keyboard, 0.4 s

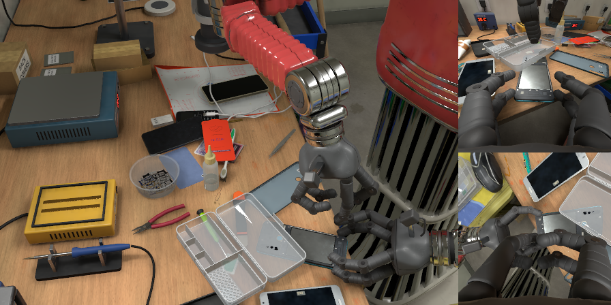R 178 624 502, 23 93 -28, -87 32 37, 0, tips 0 0 147, 18 11 108, -18 11 108, -18 -11 108. L 194 705 500, -92 31 26, 27 -1 96, 63, tips 18 40 146, 18 -39 147, -18 -42 147, -18 42 147. Camera 1452, -1 69 73, 100 1 0

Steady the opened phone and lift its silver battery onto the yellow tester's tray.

L> d12 s5 e12 middle 0 1 -1 ring 0 -3 -1
